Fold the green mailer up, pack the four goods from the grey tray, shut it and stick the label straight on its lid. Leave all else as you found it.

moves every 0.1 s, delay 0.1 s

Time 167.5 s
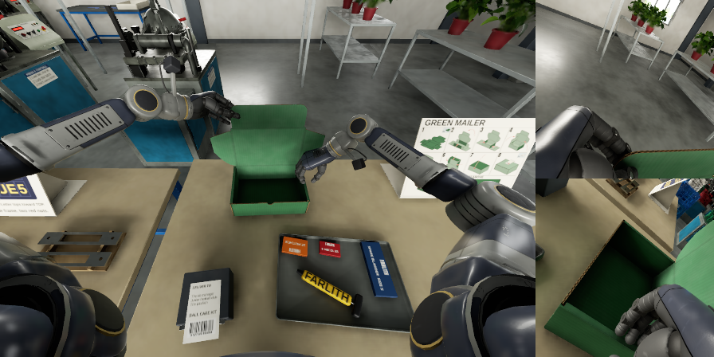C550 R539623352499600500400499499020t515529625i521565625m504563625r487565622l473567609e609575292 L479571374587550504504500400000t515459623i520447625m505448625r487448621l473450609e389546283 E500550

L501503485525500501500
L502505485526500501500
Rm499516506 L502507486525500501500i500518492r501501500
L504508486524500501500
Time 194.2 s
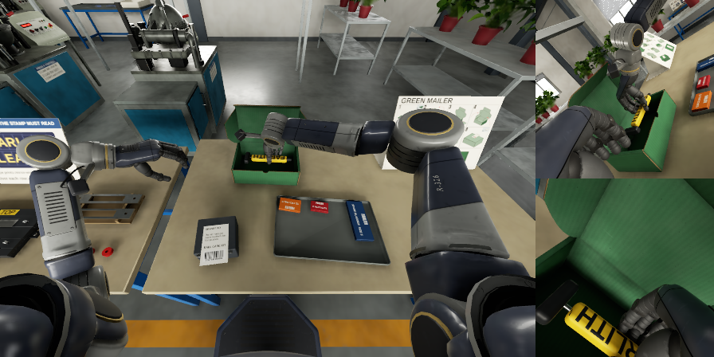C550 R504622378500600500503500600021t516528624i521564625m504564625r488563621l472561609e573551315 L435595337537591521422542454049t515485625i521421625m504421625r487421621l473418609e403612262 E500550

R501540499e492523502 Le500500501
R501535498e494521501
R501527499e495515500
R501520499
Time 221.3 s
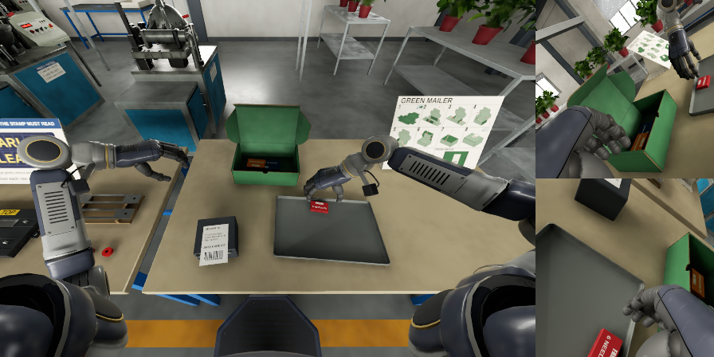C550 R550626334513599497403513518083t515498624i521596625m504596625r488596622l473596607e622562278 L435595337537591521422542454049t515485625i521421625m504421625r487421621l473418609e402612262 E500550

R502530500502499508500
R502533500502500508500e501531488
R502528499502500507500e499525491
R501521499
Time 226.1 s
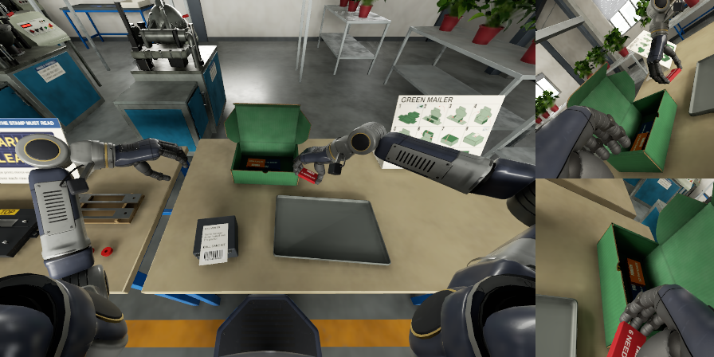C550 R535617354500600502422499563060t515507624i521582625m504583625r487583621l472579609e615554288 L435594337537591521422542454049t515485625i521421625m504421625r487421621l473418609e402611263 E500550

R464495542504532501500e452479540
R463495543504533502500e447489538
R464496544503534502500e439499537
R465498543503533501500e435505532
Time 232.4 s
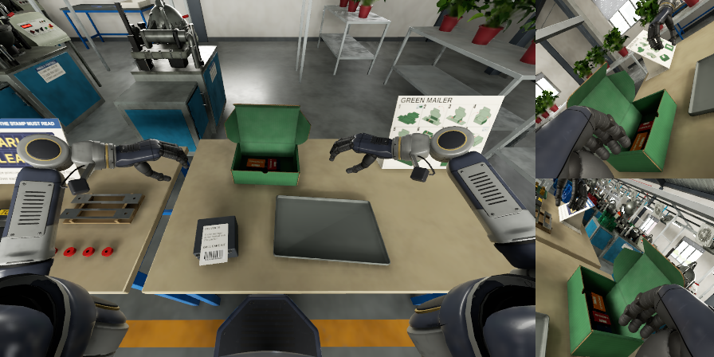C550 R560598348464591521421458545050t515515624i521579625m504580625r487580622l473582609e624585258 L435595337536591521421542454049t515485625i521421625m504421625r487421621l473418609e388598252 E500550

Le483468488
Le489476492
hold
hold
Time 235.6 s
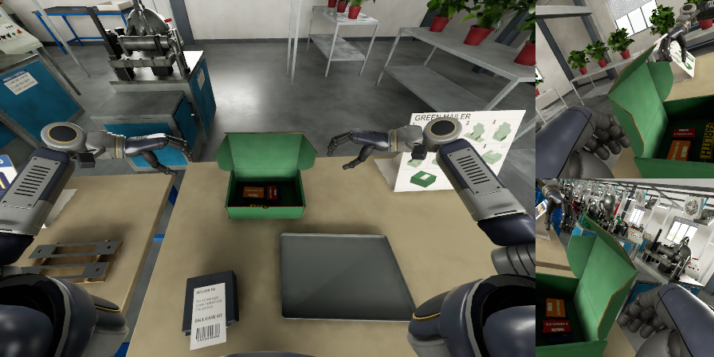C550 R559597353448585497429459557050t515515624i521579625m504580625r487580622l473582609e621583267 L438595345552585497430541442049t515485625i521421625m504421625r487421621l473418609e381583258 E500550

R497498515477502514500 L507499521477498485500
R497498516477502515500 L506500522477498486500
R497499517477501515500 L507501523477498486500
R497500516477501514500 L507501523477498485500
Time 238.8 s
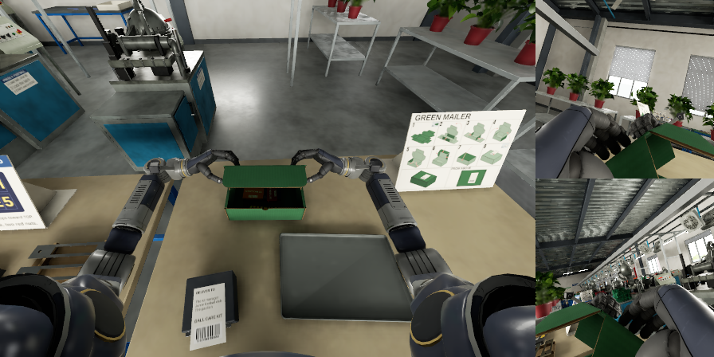C550 R529607344414536463448440561055t514512624i521582626m503582625r487582622l472585609e593615273 L472607343586537465449560438056t515489624i521417625m504418625r487417622l473415609e410614271 E500550

R503513490517492490500t500493500i500506500l500503500 L496512490517509510500i500497500l500498500e494490509
R505508495512488485500t501495500i500504500r500502500l501501500 L495508495512511515500t500505500i500499500m500498500r500498500l500497499e490481518
R505506496510488482500t501498500m501500501 L495506496510512518500t500501500i500501500r500498500e489478520
R504505496511489482500t501501500 L496506495511512518500t500499500l500498500e490478518
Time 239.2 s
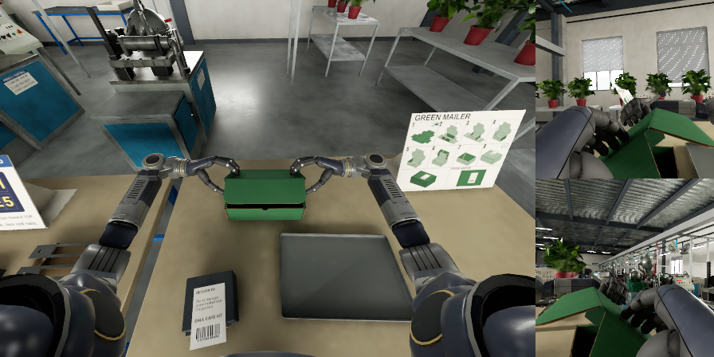C550 R531612341427556462432439541069t514505625i521590625m503588625r487586622l473589609e596611276 L470612341574557463432561458068t515496624i521412625m504413625r487414622l473412609e407610275 E500550

R503505495513490482500t501502500i500499500m500498501 L497506495512510518500t501497500m501501500
R502507494514491483500i500497500 L498507494514509517500i500503500
R501511492517493486500m500497500 L499511492517506514500t500499500
R500514492519496490500t500501500i500498500 L500514492518504510500m500502500
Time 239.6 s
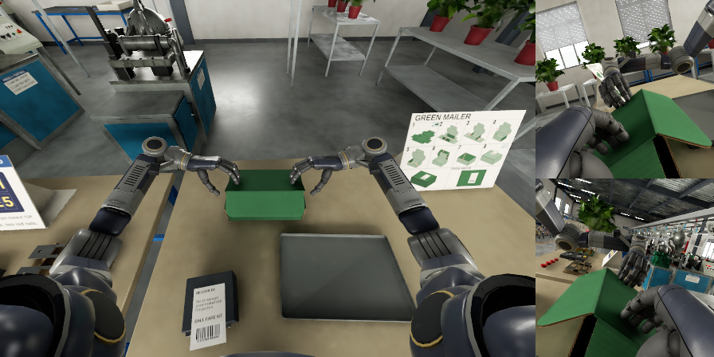C550 R533617339450580467414453519067t515506624i521588625m504589626r487587622l473589609e600603282 L468617339551580468414546480066t515493624i521413625m504412625r487413622l473411609e403602280 E500550

R500510494513498494500 L500510494512502506500m500502500
R500502498503499498500m500497499 L500502498503501502500m500503500
R501492503492500502500m500497499 L500492503492500498500i500499500
R500485507483502504500e498487517 L500485507484499496500i500499500
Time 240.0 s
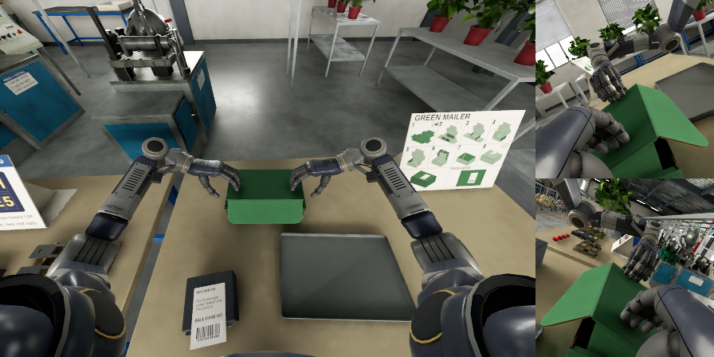C550 R533620338456587476410458511065t515507624i521587625m504586625r487587622l473589609e601604280 L468620338544587476410542488064t515493624i521414625m504413625r487413622l473411609e402603278 E500550

R500482510480502504500m501500500 L500482510481498496500
R500481510480502504500m500501501 L500481511480498496500m499501500e505484521
R499481511480503504500 L500481511480497496500m499500500
R500482511482503503500 L500483510482497496500
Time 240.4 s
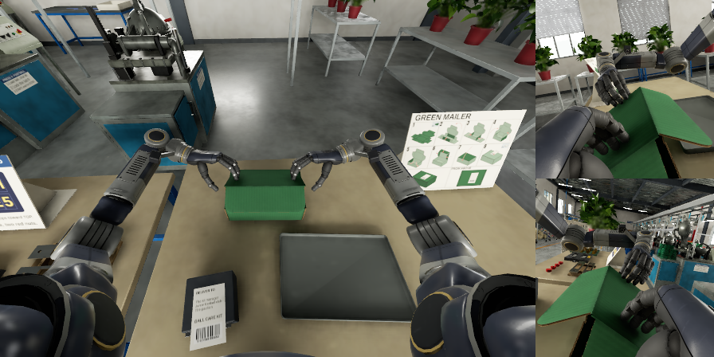C550 R533611342450573454413457526065t515507624i521587625m504586625r487587622l473589609e599598287 L468611342550573455414542473064t515493624i521413625m504415625r487413622l473411609e404598285 E500550

R500489506489501502500 L501489506489499497500m500499500
R500496501496500501500 L501496501496500499500
hold
hold
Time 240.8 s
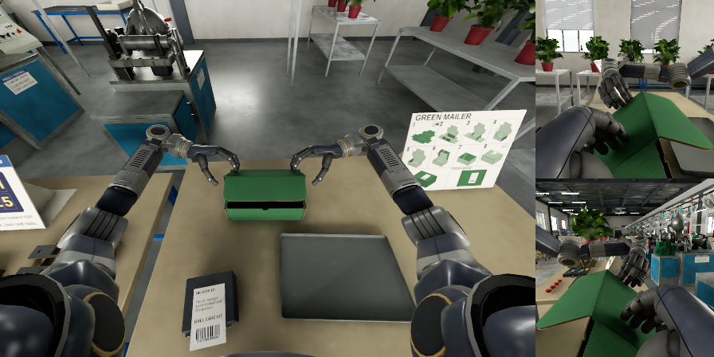C550 R533608344448565445415460534065t515507624i521587625m504586626r487587622l473589609e597596291 L468607344553565446415541465065t515493624i521413625m504414625r487413622l473411609e406595290 E500550

hold
hold
R525495503498502501500 L475495504498498499500
R547490504498505502500t500496500i500504500m500505500r500504500l500502500e514489496 L453491510498497498500t500501500i500498500m500498500r500498500l500498499
R543485495504510500500 L456490518507496501500
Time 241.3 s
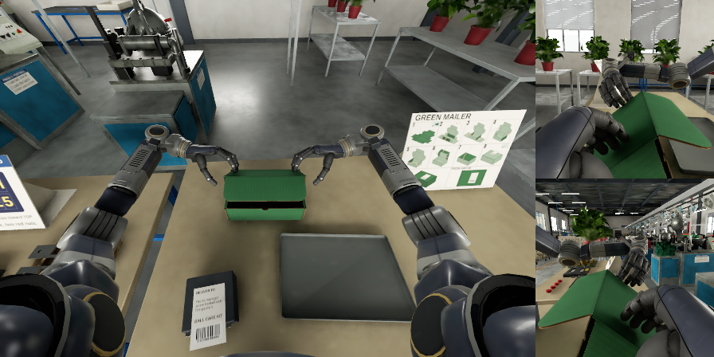C550 R540606345446563445416459536065t515507624i521587625m504586626r487587622l473589609e600594290 L461606345555563446417541463065t515493624i521413625m504414625r487413622l473411609e405592290 E500550

R526482482512515496500l500502500 L472492524517496505500i500499500
R511482475517517493500l500502499 L486494526523497507500e497480509
R500483472519517492500 L498497526525497508500l499497499e498486505
R493484471520518492500 L505501527527497509500e499493502
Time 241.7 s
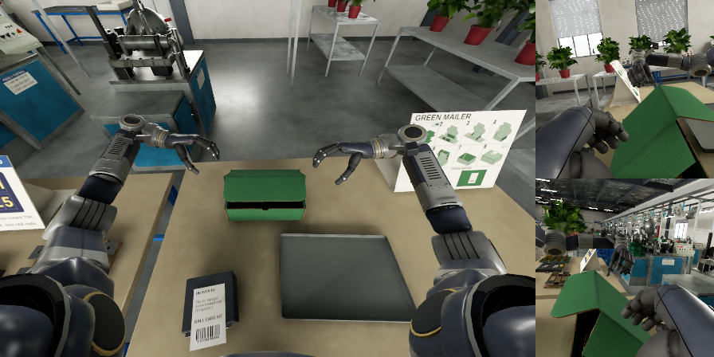C550 R549600340441573466422457545073t515503624i521591625m504591626r487591622l473590609e609598276 L450604355554576463416544468067t515494624i521412625m504412625r487411622l474413610e403586293 E500550

R490484469521519491500l499503499 L511503528528497510500e500497501
R486484468521519491500 L521508527525499511500e505499505
R480483468522518491500 L536516524518501512500e514499513
R469482475519515492500 L548523520510503513500e523497520
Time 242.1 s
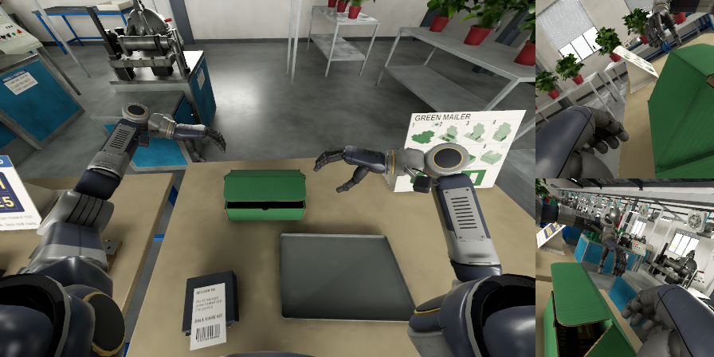C550 R546595330448585507430452553073t515503624i521591625m504591626r487591622l473591609e610608254 L455607369542591497410541482067t515494624i521412625m504412625r487411622l473412610e403584294 E500550

R455483487513510495500 L553526515503505513500e532495525
R445485497507504497500 L553528511500505512500e536494526
R441487504 L550530509499505510500e539496522
R440488507 L539530504499503507500e532500515
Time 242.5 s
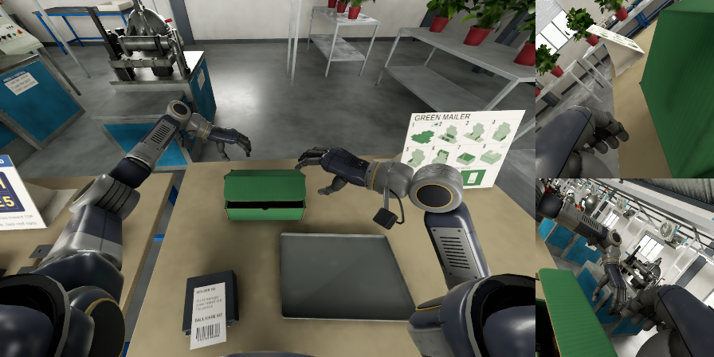C550 R525587325459585533434448553073t515503624i521591625m504591626r487591622l473592608e609607262 L479620377522598502403522492067t515494624i521412625m504412625r487411622l473412610e420582307 E500550

R439487507500499501500 L526528498500501504500
R439487506 L515524493
R439488507501499500500 L509519490
R453490506501499500500 L504512488
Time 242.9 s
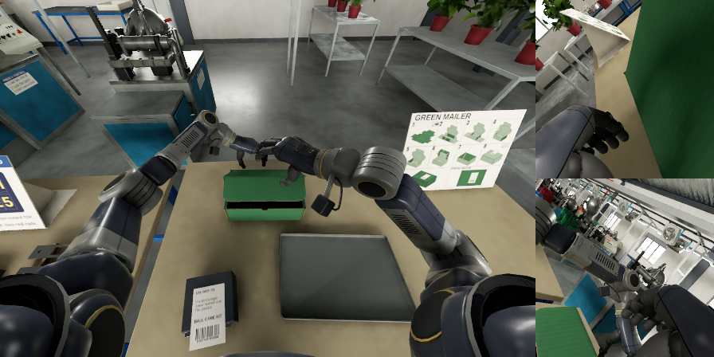C550 R502582327458585532433447553073t515503624i521591625m504591626r487591622l473592608e601600283 L489631377517599501402517494067t515494624i521412625m504412625r487411622l473412610e425584307 E500550

R477495502 L501505487
L501500489
hold
hold
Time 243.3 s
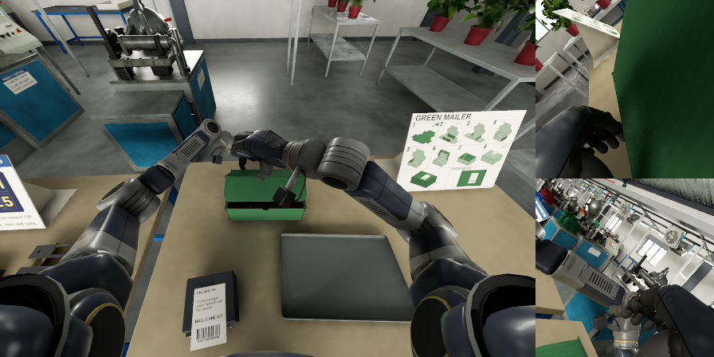C550 R490579329458585533433447552073t515503624i521591625m504591626r487591622l473592608e593596295 L490634372517599501402517494067t515494624i521412625m504412625r487411622l473412610e423588304 E500550

L500499499
hold
hold
hold
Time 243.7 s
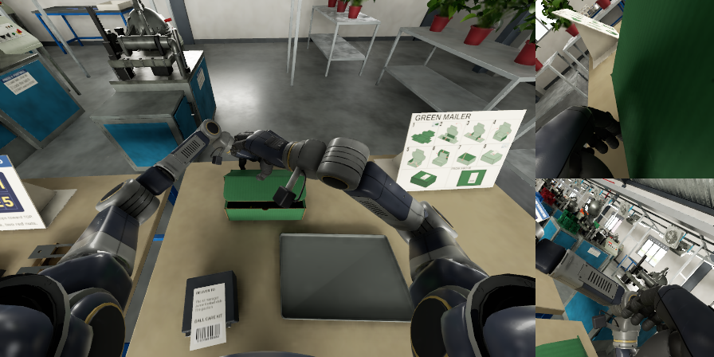C550 R490580329458585533433447552073t515503624i521591625m504591626r487591622l473592608e593596294 L490634372517599501402517494067t515494624i521412625m504412625r487411622l473412610e422588304 E500550

L500498498
hold
hold
hold
R500507497
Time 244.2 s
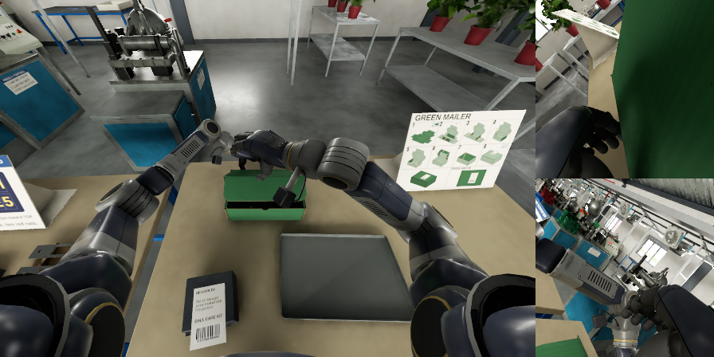C550 R490580329458585533433447552073t515503624i521591625m504591626r487591622l473592608e593596295 L490634372517599501402517494067t515494624i521412625m504412625r487411622l473412610e422588304 E500550

R500514495
R500516494
R500516493
R500516493e503511487
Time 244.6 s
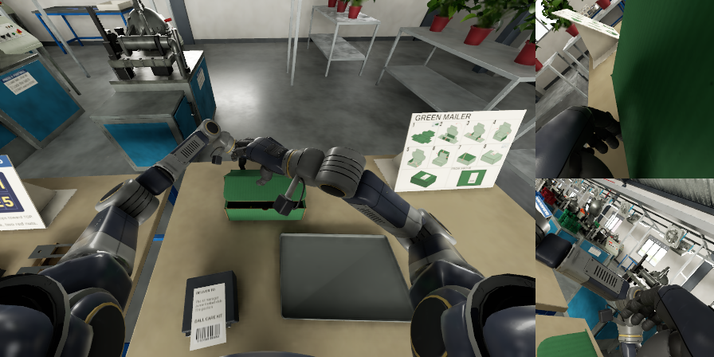C550 R490584328458585533433447552073t515503624i521591625m504591626r487591622l473592608e593601291 L490634372517599501402517494067t515494624i521412625m504412625r487411622l473412610e422588304 E500550

R500516494
R500517494
R500517495
R499517496
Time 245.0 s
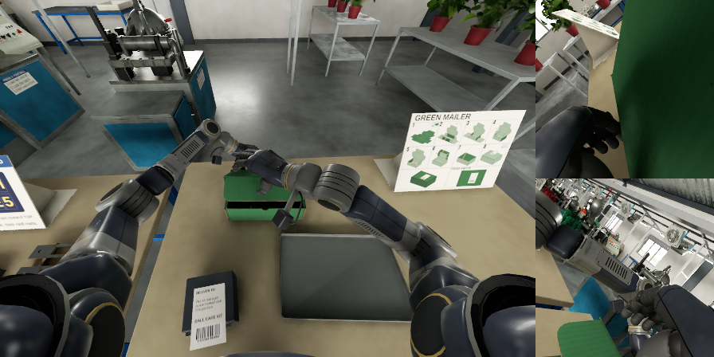C550 R490592326458585533433447552073t515503624i521591625m504591626r487591622l473592608e593606285 L490634372517599501402517494067t515494624i521412625m504412625r487411622l473412610e422588304 E500550

R500517498
R500517499
R500517500
R500518501
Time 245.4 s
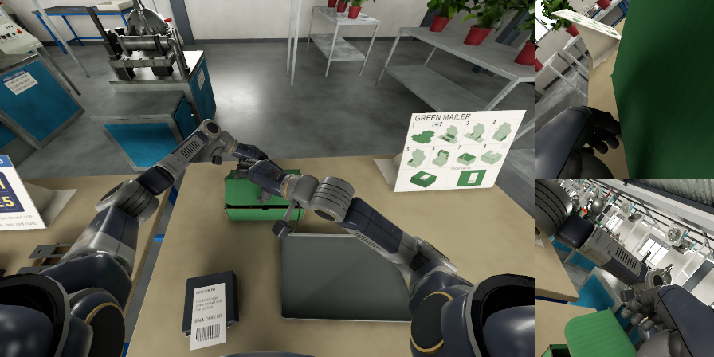C550 R490599325458585533433447552073t515503624i521591625m504591626r487591622l473592608e593612278 L490634372517599501402517494067t515494624i521412625m504412625r487411622l473412610e422588304 E500550

R500517503
R500516506
R500514509
R500511512
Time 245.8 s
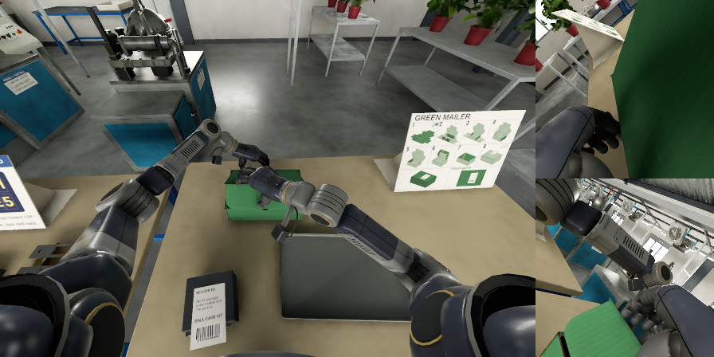C550 R490607327458585533433447552073t516503624i521591625m504591626r487591622l473592608e593615273 L490634372517599501402517494067t515494624i521412625m504412625r487411622l473412610e422588304 E500550

R500508515
R500508514499499498500t497502500i500499500
R499509511497499496500 Lt501501500
R497512505494500493500t496502500
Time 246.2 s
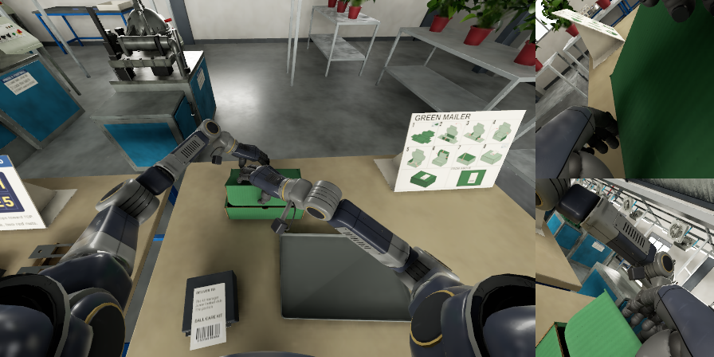C550 R490611332459586531432448552075t517502624i521591625m504591626r487591622l473592608e594614274 L490634372517599501402517494067t514494624i521412625m504412625r487411622l473412610e422588305 E500550

R496515499492500489500t495502500e495487525
R496515495492500488500t495503500e494486524
R497514494493500490500t495504500i500497501e493489519
R498509495496500494500t495504500
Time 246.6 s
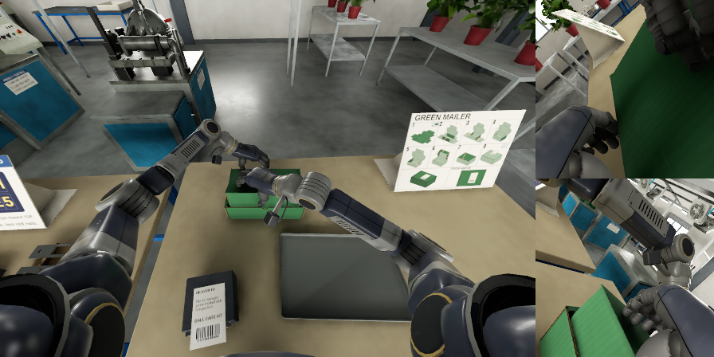C550 R489617332471593522426463557076t517501624i521592625m504591626r487591622l473592608e592609283 L490634372517599501402517494068t515495624i521412625m504412625r487411622l473412610e422588304 E500550

Rt496504500
Rt497504500i500498500
hold
R501501498t498500500i501501500m500503500r500504500l499504499
R504502496i501502500 Lt502500500
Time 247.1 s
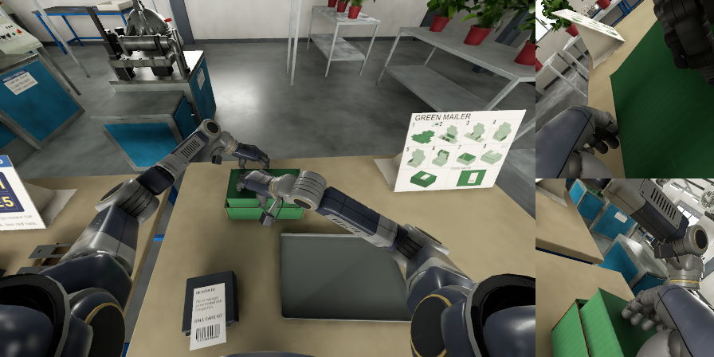C550 R489619331475595519425469558074t514503624i520591625m504591626r487591622l473592608e591608285 L490634372517599501402517494068t515495624i521412625m504412625r487411622l473412610e422588304 E500550

R507502494501500501500t499499500l500503499
R509503492502500502500t500498500
R509503491t502495500i500501500m500503499r500503500l500503499
R509503492501500501500t502495500i500501501m500503500 Lt499500500
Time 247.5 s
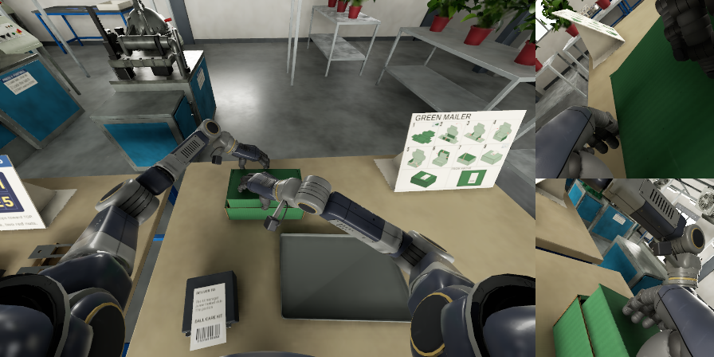C550 R492620329473594521426466558079t513501624i521596625m504595626r487595622l472596607e594610279 L490634372517599501402517494068t516495624i521412625m504412625r487411622l473412610e422588304 E500550

R508503492501500501500m500503500
R506505491500500500500i500497501m500501500
R503506491498500498500t501498500i500498501m500501500r500503500l500502499
R502508493497500497500i500497501
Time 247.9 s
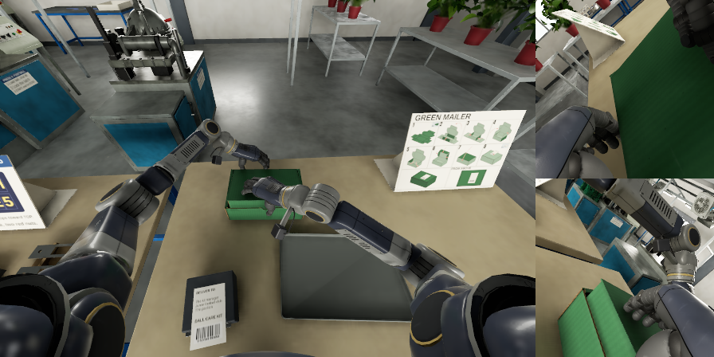C550 R494622326472594522426465558088t514497624i521601625m504599625r487597622l472597606e596612274 L490634372517599501402517494068t515495624i521412625m504412625r487411622l473412610e422588304 E500550

R502509494497500496500t500497500i500498501m500502500r500503500l500503499
R502511496497500496500t500498500
R501510497498499497500
R500506498
